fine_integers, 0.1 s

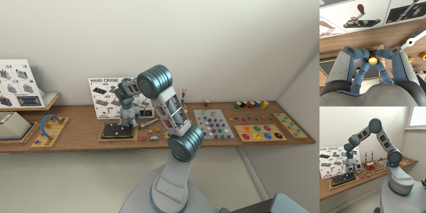R 519 -118 53, 0 0 -100, -99 11 0, 37, tips 0 -28 158, 28 0 158, 0 28 157, -28 0 157. Base. Head -43 45. Camera 0 108 741, 52 -48 -71, -68 -73 0
51909,-11790,5305,20945,-23401,-3,3717,0,-2797,15760,2789,0,15773,0,2820,15740,-2755,0,15738,0,0,0,-7527,7846

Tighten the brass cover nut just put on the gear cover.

51840,-11845,5299,20902,-23439,-6,3686,0,-2841,15691,2793,0,15699,0,2897,15666,-2743,0,15742,-2,0,-3,-7531,7846
